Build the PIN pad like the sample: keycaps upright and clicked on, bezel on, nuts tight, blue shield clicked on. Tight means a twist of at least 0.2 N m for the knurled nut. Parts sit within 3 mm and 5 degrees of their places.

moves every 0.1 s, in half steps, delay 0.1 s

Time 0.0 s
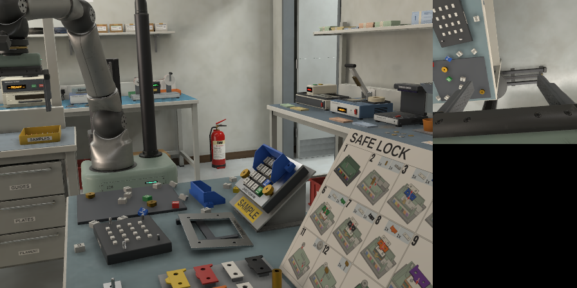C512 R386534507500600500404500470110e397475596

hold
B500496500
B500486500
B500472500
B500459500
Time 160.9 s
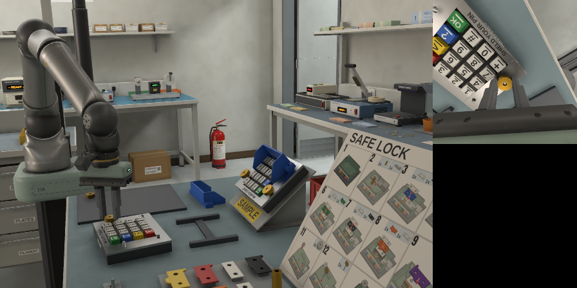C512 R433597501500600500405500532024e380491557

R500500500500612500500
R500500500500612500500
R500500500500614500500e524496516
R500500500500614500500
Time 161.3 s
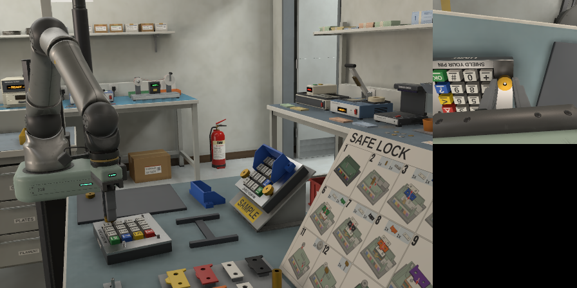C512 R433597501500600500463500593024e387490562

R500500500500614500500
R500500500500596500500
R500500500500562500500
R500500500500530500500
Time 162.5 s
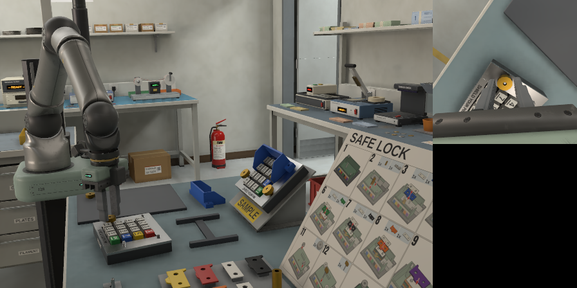C512 R433596501500600500545500589031e393490567

R499488504500496500500
R495492509500490500504
R487494525500472500500
R479496546500452500500
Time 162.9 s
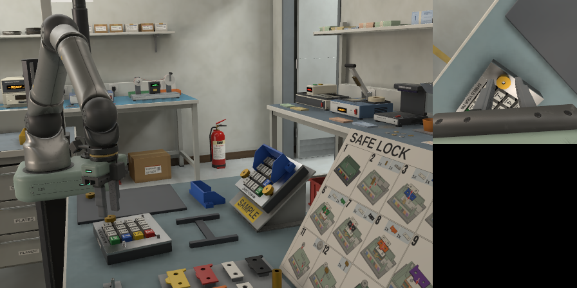C512 R432594502500600500539500592035e392488568

R468498565500434500500
R461500580499418502500
R459500586500412500500
R460500584502412501500e447462533
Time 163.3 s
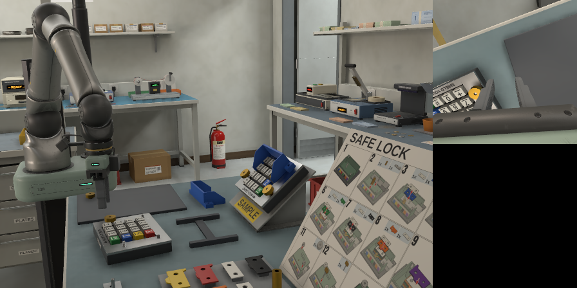C512 R425594518500600499485501599035e385480574

R458500583502412501500
R458498583500412500500
R459498586500412500500
R460500584501414503500
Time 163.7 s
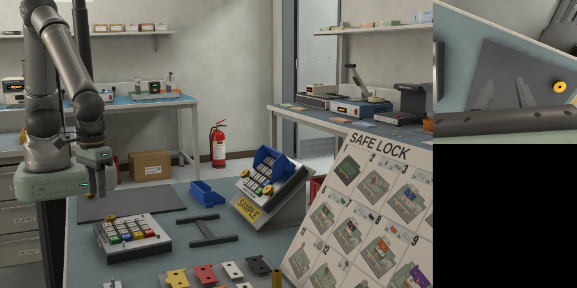C512 R416594536501600499426501567035e374472583

R460502584501414503500
R461506582502414501500
R466514571502426501500
R474522555502442501500
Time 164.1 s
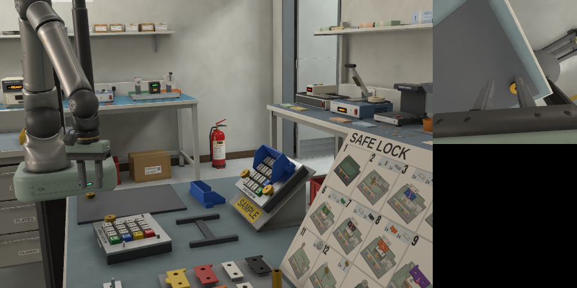C512 R408595555500600500400500508035e367466594

R485524533500464500500
R493520515500486500500
R499512504502496501500
hold
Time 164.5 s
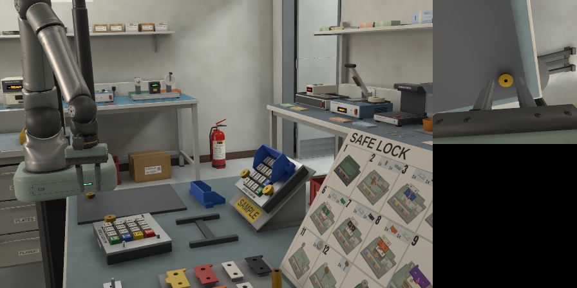C512 R405599561500600500401500485035e366466595

hold
hold
R498508499500506500500
R496514499500512500500
R498514499
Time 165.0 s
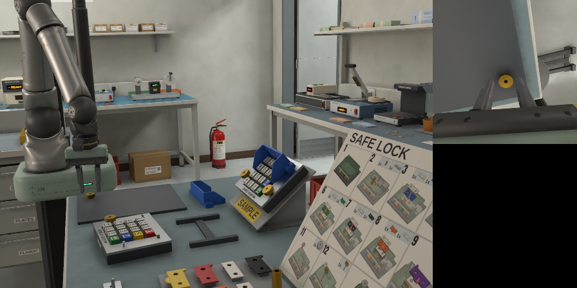C512 R404600561500600500401500487035e366466594

R500508500
hold
R498502499500500500477
hold
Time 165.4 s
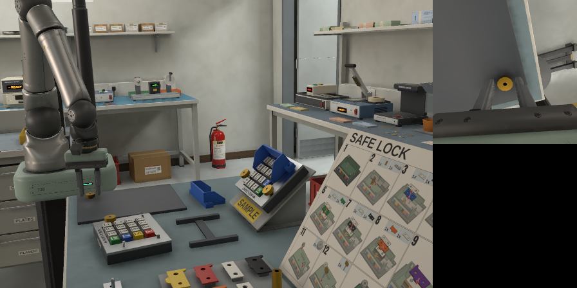C512 R404602561500600500400500490035e367467592

R500500500
hold
R500496500
R501484496500498500500
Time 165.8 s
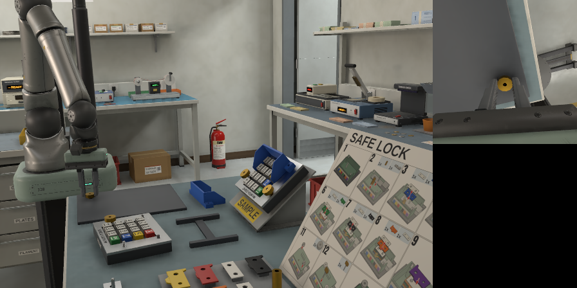C512 R404602561500600500400500490024e367467592

R506470489500492500500
R516456470500472500500
R526452445500452500500
R538466422500434500500
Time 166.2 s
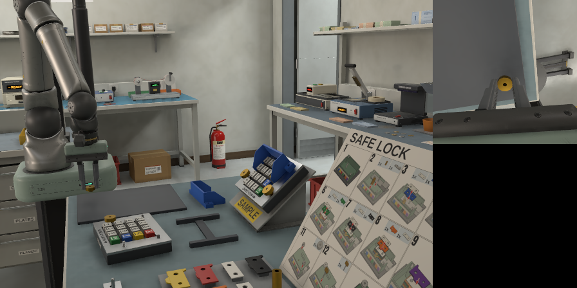C512 R407595556500600500403500475024e365466595

R546484406500420500500e501526427
R548496398500414500500e502536412
R548498400498414499500e502542410
R550500400498414499500e503548415
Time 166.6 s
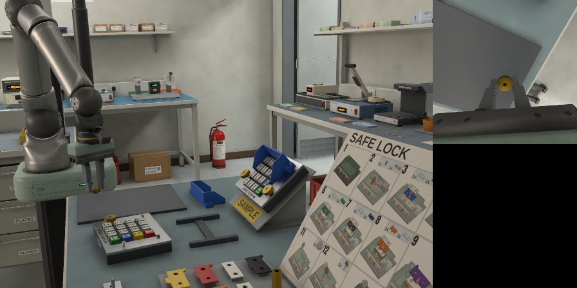C512 R416591535500600501435500424024e365471581

R548500400498414499500
R548502400500412500500
R548500400500412500500
R548500400498414499500
